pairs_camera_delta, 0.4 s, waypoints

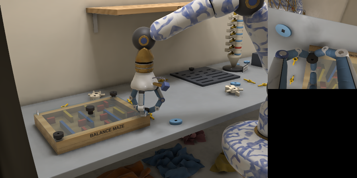R 38 83 973, 3 95 32, -97 10 -21, 22, tips 0 -19 131, 18 5 131, -15 12 131. Base. Camera 433, -3 -95 -32

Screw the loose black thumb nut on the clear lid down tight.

position x=+0 y=-1 z=+0 rotation rx=+1.5 ry=+52.5 rz=+17.4 grip=-15 thumb thumb_x=+0 thumb_y=+11 thumb_z=-7 index index_x=-20 index_y=+0 index_z=-11 middle middle_x=+12 middle_y=-15 middle_z=-11 | base forward=+0 left=+0 turn_left=+0.0
